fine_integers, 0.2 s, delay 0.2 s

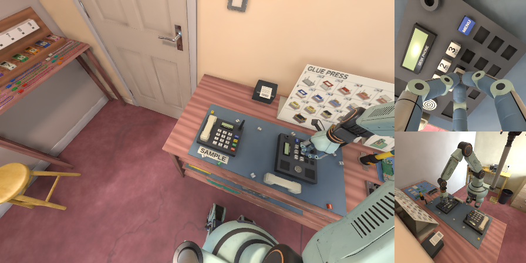R 451 -148 881, -1 1 -100, 3 -100 -1, 6, tips 0 -10 147, 10 6 147, -10 5 147. Base. Camera 33 235 1508, 44 18 -88, 38 -92 0
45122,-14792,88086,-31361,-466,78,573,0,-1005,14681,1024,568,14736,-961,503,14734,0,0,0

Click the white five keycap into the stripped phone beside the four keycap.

45056,-14772,87752,-31386,-525,31,0,0,-128,14225,-262,-127,13933,319,-218,13996,1,-10,0
